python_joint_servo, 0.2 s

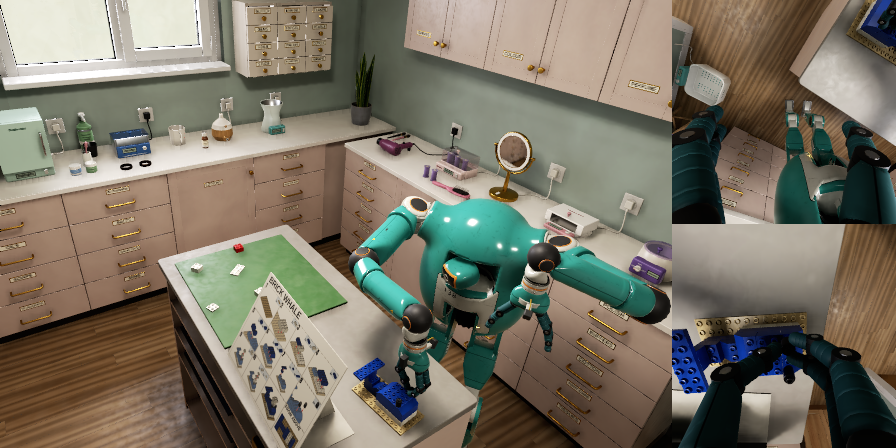R joints 93 30 -61 69 83 -95 -12, 554 -32 95, 0 5 -100, 38 92 5, 4, tips 0 -10 146, 12 13 147, -12 10 146. L joints 99 66 -50 111 -70 110 -18, 399 184 266, 0 -1 -100, 0 -100 1, 126, tips 0 75 145, 12 -74 147, -12 -74 147. Torso joints 467. Base. Camera 1460 160 1105, -78 -38 -50, -46 89 5
right.servo_j([1.626, 0.530, -1.067, 1.197, 1.450, -1.659, -0.206])
right.gripper.move(0.004)
right.move_thumb(0.000, -0.010, 0.146)
right.move_index(0.012, 0.013, 0.147)
right.move_middle(-0.012, 0.010, 0.146)
left.servo_j([1.727, 1.158, -0.875, 1.933, -1.227, 1.913, -0.316])
left.gripper.move(0.126)
left.move_thumb(0.000, 0.075, 0.145)
left.move_index(0.012, -0.074, 0.147)
left.move_middle(-0.012, -0.074, 0.147)
torso.move(0.467)
base.move(0.000, 0.000, 0.000)

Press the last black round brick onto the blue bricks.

right.servo_j([1.621, 0.526, -1.069, 1.195, 1.445, -1.654, -0.207])
right.gripper.move(0.000)
right.move_thumb(0.000, -0.003, 0.143)
right.move_index(0.012, 0.004, 0.144)
right.move_middle(-0.012, 0.007, 0.145)
